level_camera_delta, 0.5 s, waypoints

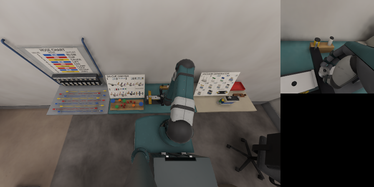R 245 944 467, -28 93 25, 65 0 76, 13, tips 4 35 122, 24 62 126, 7 64 125. Head 0 62. Camera 1037, 0 88 47, 100 0 0

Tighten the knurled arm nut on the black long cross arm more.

R501500499501503502488t515530487i496482492m498483493
